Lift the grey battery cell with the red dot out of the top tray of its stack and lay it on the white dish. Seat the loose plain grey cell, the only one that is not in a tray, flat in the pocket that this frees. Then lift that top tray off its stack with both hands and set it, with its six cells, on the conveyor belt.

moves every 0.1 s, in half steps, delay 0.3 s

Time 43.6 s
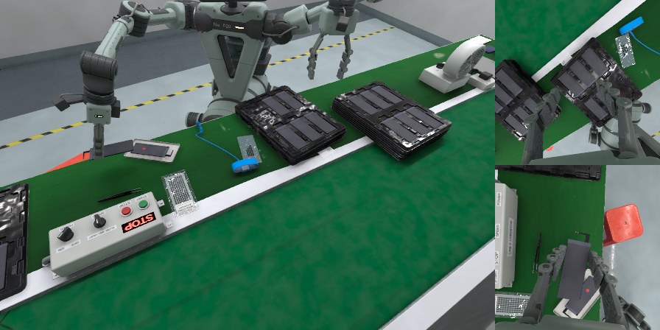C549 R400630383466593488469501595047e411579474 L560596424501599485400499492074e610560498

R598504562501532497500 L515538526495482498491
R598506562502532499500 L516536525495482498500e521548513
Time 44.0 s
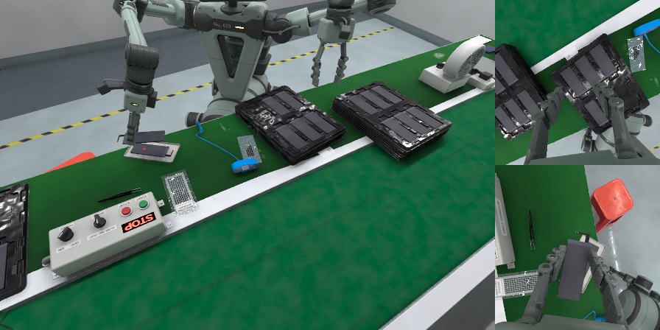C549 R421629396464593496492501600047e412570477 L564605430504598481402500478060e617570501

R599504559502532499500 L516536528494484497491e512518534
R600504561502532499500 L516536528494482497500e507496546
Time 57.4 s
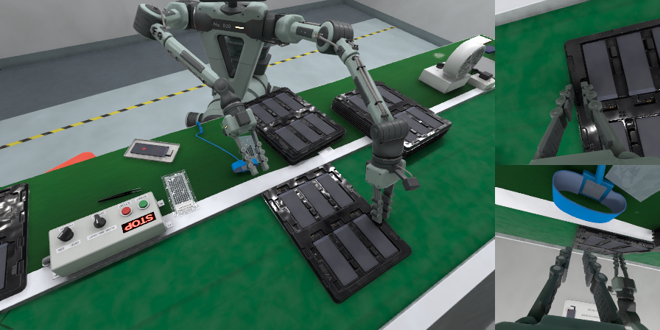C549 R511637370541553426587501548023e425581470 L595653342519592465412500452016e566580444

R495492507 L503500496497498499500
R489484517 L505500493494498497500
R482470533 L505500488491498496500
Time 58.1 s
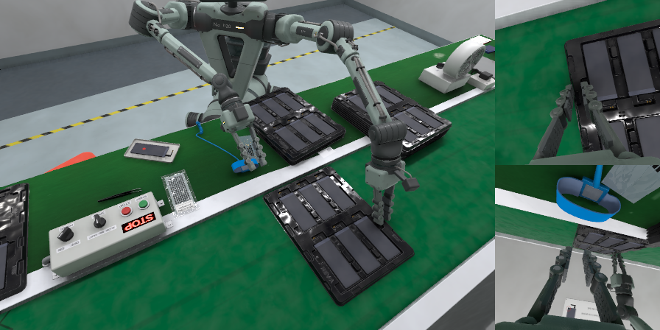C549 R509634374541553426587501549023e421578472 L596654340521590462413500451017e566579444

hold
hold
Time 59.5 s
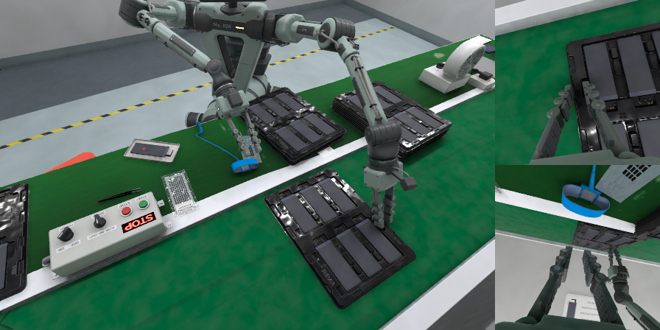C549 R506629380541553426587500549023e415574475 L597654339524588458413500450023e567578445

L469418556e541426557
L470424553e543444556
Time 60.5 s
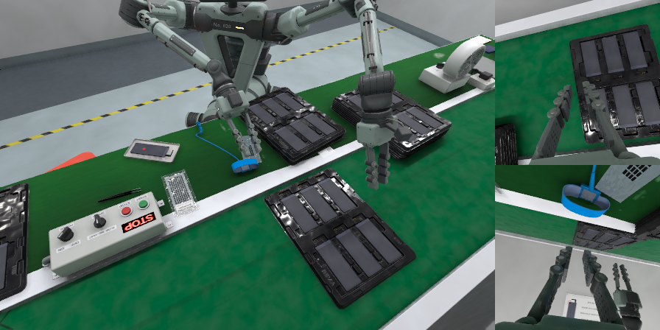C549 R506629380541553426587500549023e415574475 L588631354524588458413500450024e581558463

hold
hold
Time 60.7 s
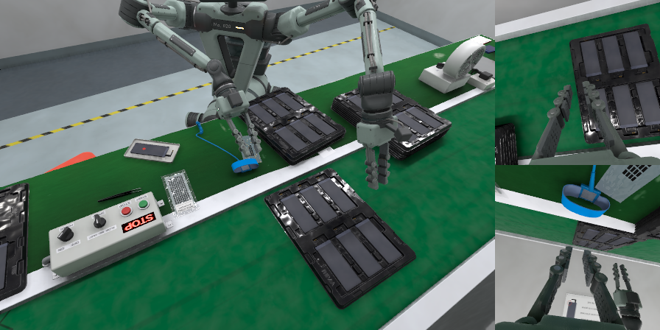C549 R506629380541553426587500549023e415574475 L588631354524588458413500450024e581558462

hold
hold
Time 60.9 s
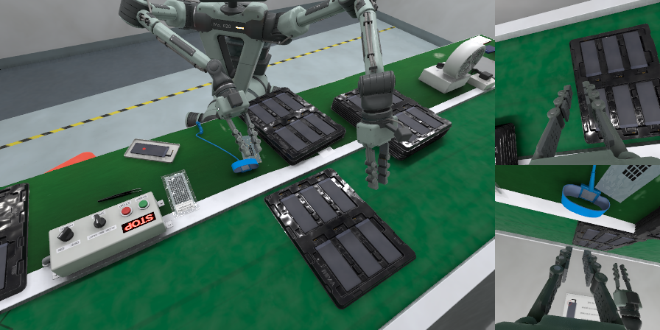C549 R506629380541553426587500549023e415574475 L588631354524588458413500450024e581558462

hold
hold
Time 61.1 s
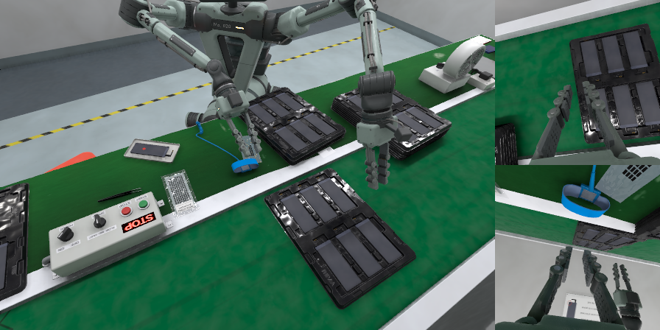C549 R506629380541553426587500549023e415574475 L588631354524588458413500450024e581558462

done
